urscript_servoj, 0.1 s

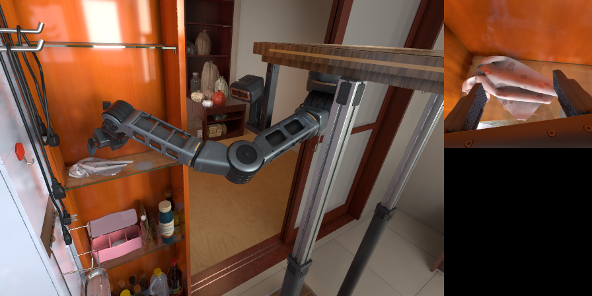R joints -103 73 60 68 -84 -69 -151, 619 702 1220, 70 19 -69, 28 -96 2, 94. Torso joints 495. Camera -186 720 1589, 76 -47 -45, -50 -86 5
servoj([-1.8057, 1.2699, 1.0393, 1.1815, -1.4627, -1.2033, -2.6344])
rq_move(0)
set_torso([0.495])

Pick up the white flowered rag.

servoj([-1.7345, 1.2658, 1.0424, 1.0347, -1.4548, -1.1402, -2.5626])
